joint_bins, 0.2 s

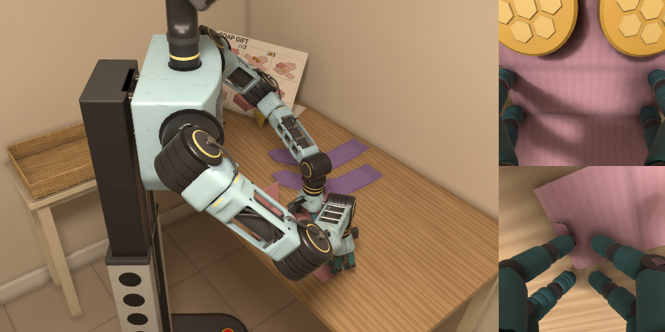R joints 50 16 -90 76 -132 66 143, 443 -30 23, 12 4 -99, -26 97 1, 13, tips 19 -14 131, 19 15 132, -19 14 131, -19 -13 131. L joints 40 36 -81 93 47 -71 6, 382 138 13, 0 0 -100, -58 81 0, 112, tips 19 63 131, 19 -65 131, -19 -64 131, -19 64 131. Torso joints 823. Base. Camera 140 -907 1032, 4 79 -61, 100 -4 3

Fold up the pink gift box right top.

126 130 130 127 131 123 124 23 128 128 128 128 128 128 128 128 128 128 128 128 128 128 128 128 128 128 128 222 128 128 128 128 128 128 128 128 128 128 128 128 128 128 128 128
